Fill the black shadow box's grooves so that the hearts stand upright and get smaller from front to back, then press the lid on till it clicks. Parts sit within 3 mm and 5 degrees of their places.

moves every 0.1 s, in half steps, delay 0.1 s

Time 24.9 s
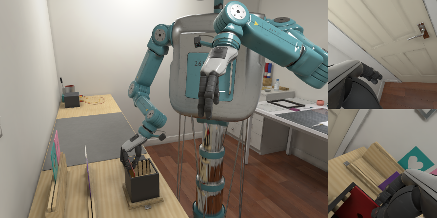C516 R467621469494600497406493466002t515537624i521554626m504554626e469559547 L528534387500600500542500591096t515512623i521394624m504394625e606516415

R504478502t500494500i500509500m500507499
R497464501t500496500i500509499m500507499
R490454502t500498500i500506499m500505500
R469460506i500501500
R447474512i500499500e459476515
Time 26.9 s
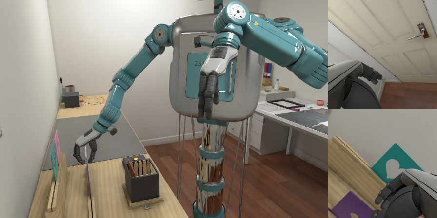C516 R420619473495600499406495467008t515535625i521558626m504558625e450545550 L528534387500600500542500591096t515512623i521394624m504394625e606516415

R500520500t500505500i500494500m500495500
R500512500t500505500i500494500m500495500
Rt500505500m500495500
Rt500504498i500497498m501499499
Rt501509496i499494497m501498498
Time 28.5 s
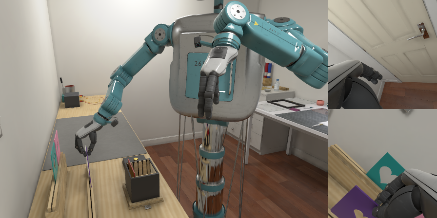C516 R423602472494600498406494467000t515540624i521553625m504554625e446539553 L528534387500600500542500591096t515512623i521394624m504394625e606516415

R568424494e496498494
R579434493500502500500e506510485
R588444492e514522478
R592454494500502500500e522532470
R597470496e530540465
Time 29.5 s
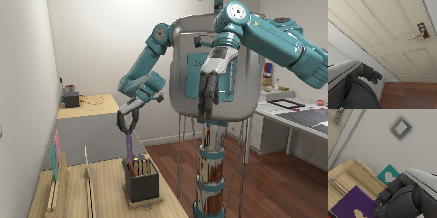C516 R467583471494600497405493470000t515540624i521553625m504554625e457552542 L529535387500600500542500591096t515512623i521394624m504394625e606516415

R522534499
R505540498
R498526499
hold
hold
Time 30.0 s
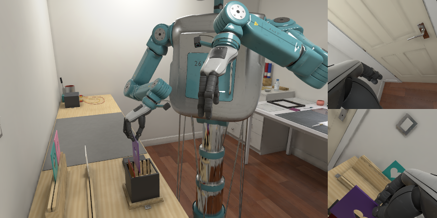C516 R471590471494600498405494470000t515540624i521553625m504554625e464557543 L528534387500600500542500591096t515512623i521394624m504394625e606516415

hold
R500504500502500501500
R500508500503498503500
R500510500503498503500
R502510501503498503500
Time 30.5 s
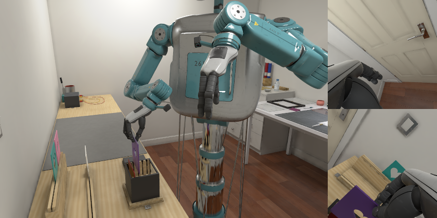C516 R471592471492600499405492469000t515540624i521553625m504554625e465557543 L528534387500600500542500591096t515512623i521394624m504394625e606516415

R502512501
R500512500
R500512500
R500510500
hold
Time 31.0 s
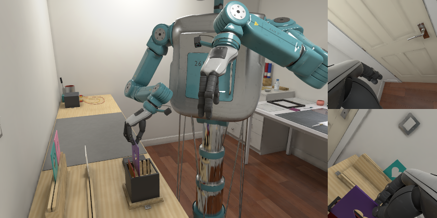C516 R471595471491600500406492468000t515540624i521553625m504554625e465557544 L528534387500600500542500591096t515512623i521394624m504394625e606516415

hold
hold
R500520500
R500542500
R500560500
R500570500
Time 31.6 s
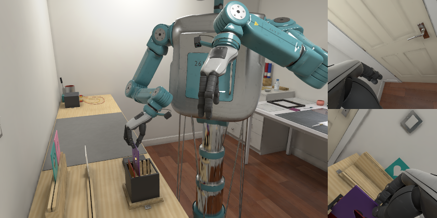C516 R471599471491600500406492468000t515540624i521553625m504554625e466558545 L528534387500600500542500591096t515512623i521394624m504394625e606516415

R500572500500502500500e512506503
R500566500e510506498
R500550500e507504499
R500534500
R500518500
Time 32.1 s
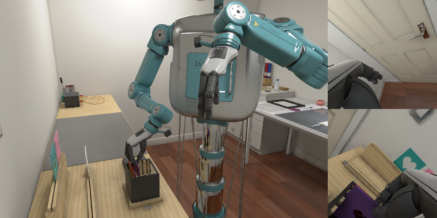C516 R471617471491600500405492469000t515540624i521552625m504554625e469559545 L528534387500600500542500591096t515512623i521394624m504394625e606516415

hold
hold
hold
R500502500t501507498i499495498m500497499
R502504501t499500500i500499500m500499500
R504502502t500499500i500501500m500501500
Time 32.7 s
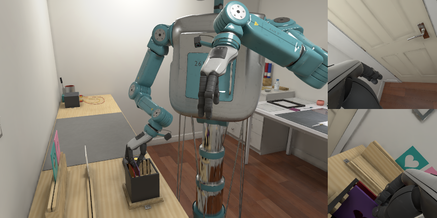C516 R471619471491600500405492469000t515539624i521553625m504554625e470560545 L528534387500600500542500591096t515512623i521394624m504394625e606516415

R506498502t500499500i500502500m500502500
R506490502t500498500i500502500m500503500
R504478502t500497500i500503500m500503500
R497464503t500496500i500506499m500505499
R487452505i500506499
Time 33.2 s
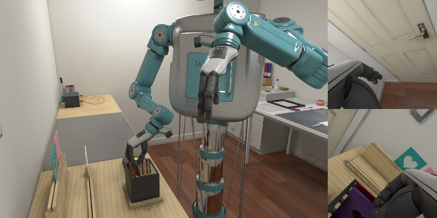C516 R472615472491600500405492469007t515536624i521557626m504558625e470559546 L528534387500600500542500591096t515512623i521394624m504394625e606516415

R462452512t500498500i500504500m500503500
R436460522e448466530
R415466531498500499500t500499500i500499500e434450541
R403470534499498497500i500499500
R397474536
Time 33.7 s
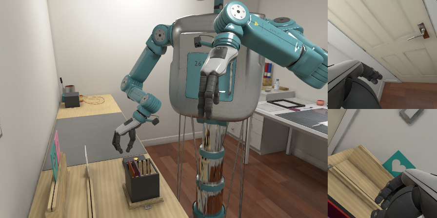C516 R454604478492600499405493468012t515534624i521561625m504561625e456549555 L528534387500600500542500591096t515512623i521394624m504394625e606516415

R397474536
R399474537498500499500
R398474539e445408537
R396474538
R396472538501500498500
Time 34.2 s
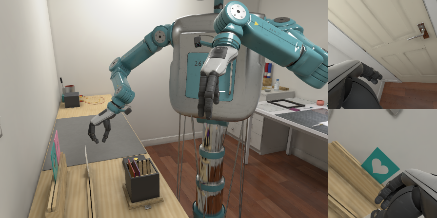C516 R426598488493600499406493468013t515533624i521560626m504561625e441526565 L528534387500600500542500591096t515512623i521394624m504394625e606516415

R396474538499498497500
R397474536
R396474534
R397476527501500498500
R396486514
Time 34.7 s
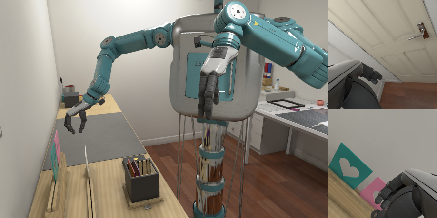C516 R399591498495600498406495467013t515533624i521560626m504561625e433502566 L528534387500600500542500591096t515512623i521394624m504394625e606516415

R400494500498500499500
R418500493
R442504488
R470506489
hold
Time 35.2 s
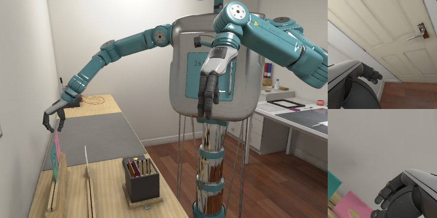C516 R380591496496600498406496467013t515533624i521560626m504561625e434511564 L528534387500600500542500591096t515512623i521394624m504394625e606516415

hold
R502500501
R502502501t500503500i500497500m500497500
R502516501502500501500t500505500i500495500m500495500
R503530499i500494500m500495500
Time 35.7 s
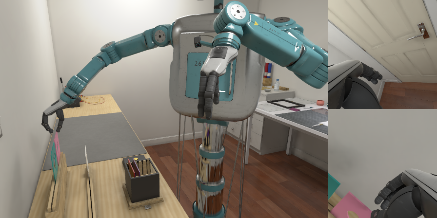C516 R380592496496600498406495467008t515535624i521558626m504559626e435513564 L528534387500600500542500591096t515512623i521394624m504394625e606516415

R503530499t500505500i500494500m500494500
R500520500t500505500i500494500m500494500
R500510500t500505500m500495500
Rt501504498i499496498m500499499
Rt501509496i499494497m501498498
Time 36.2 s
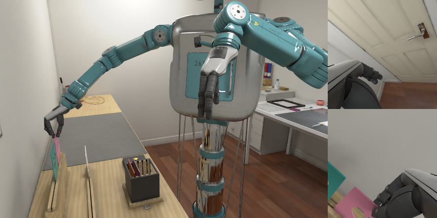C516 R380596496495600498406495467000t515538625i521553626m504553626e436517563 L529534387500600500542500591096t515512623i521394624m504394625e606516415

Rt502515494i499491496m501497497
Ri499491496
Ri499490496m500496498
Rm500495498
hold
R500496500
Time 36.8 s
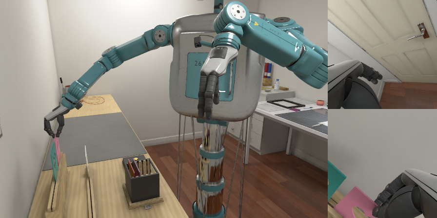C516 R380597496495600498406495467000t515540624i521553626m504553625e436517563 L528534387500600500542500591096t515512623i521394624m504394625e606516415

R500476500
R500452500
R507436499
R519436495
R544454489
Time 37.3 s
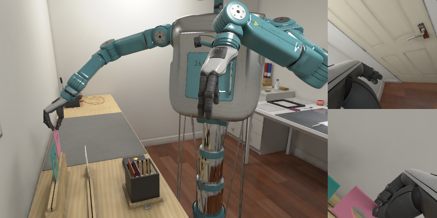C516 R382585496495600498406495467000t515540624i521553626m504553625e433504565 L528534387500600500542500591096t515512623i521394624m504394625e606516415

R570476484
R589492480
R600500475500500500500
R604504475
R606504476500502500500
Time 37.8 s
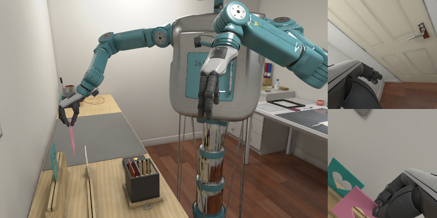C516 R406582490495600498406494467000t515540624i521553626m504553625e433503565 L528534387500600500542500591096t515512623i521394624m504394625e606516415

R607504474
R607504474e522586490
R605504473500500500500e525586478
R604504475
R606504476500502500500
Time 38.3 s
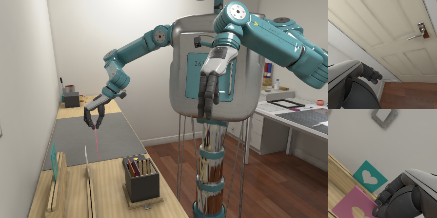C516 R434583483494600498405494468000t515540624i521553626m504553625e439526562 L528534387500600500542500591096t515512623i521394624m504394625e606516415

R607504474
R607504474501500503500
R602504474
R589504480500500500500e545558445
R573502483e547548457
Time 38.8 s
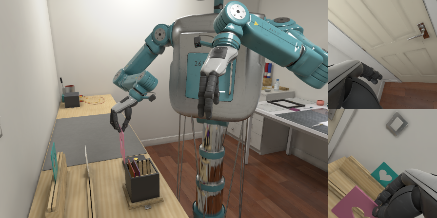C516 R462583477493600498405492469000t515540624i521553626m504553625e453548548 L529534387500600500542500591096t515512623i521394624m504394625e606516415

R566502483e593570481
R561508485e611570495
R554516491e593550496
R532528492e561528505
R511538494e543514516
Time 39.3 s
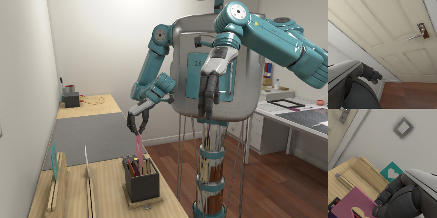C516 R476587473493600499405493469000t515540624i521553626m504553625e475562546 L529534387500600500542500591096t515512623i521394624m504394625e606516415

R499528497e524506515
Re508502506
R500502500
hold
hold
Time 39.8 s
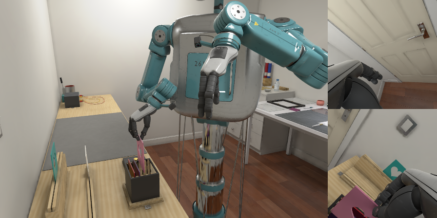C516 R476590473493600498405493469000t515540624i521553626m504553625e478562548 L529534387500600500542500591096t515512623i521394624m504394625e606516415

R500504500
R501508498499498502500
R503510499e512502507
R502512501e518504510
R500512500e518504510
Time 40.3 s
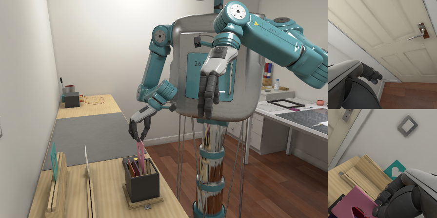C516 R476593472492600498406492468000t515540624i521553626m504553625e480563549 L528534387500600500542500591096t515512623i521394624m504394625e606516415

R500512500e511502505
R500510500e505500504
R500506500
hold
hold
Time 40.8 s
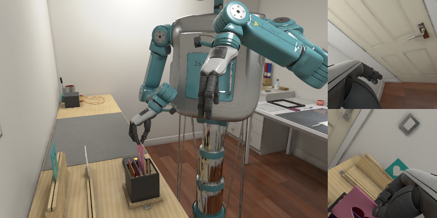C516 R476595472492600498406492468000t515540624i521553626m504553625e481563550 L528534387500600500542500591096t515512623i521394624m504394625e606516415

R500522500500498500500
R500544500
R499562502
R500570500500500500500
R500572500
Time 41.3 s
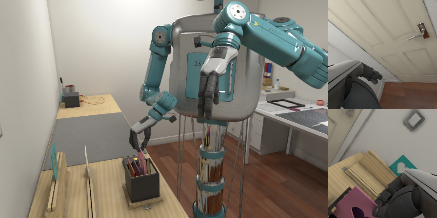C516 R476607472492600498406492467000t515540624i521553626m504553625e483563552 L528534387500600500542500591096t515512623i521394624m504394625e606516415

R500566500
R502552501500498500500e499500497
R502534501
R498516499
hold
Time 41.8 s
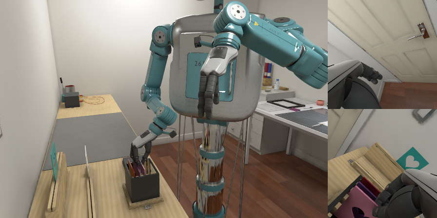C516 R476619472492600498406492466000t515540624i521553626m504553625e483563552 L528534387500600500542500591096t515512623i521394624m504394625e606516415

R500500500
hold
Rt500510496i500493497m500497498
R500502500t500503499i500498499m500499500
R502504501t500499500i500501500m500501500
R504502502t500499500i499501500m500501500
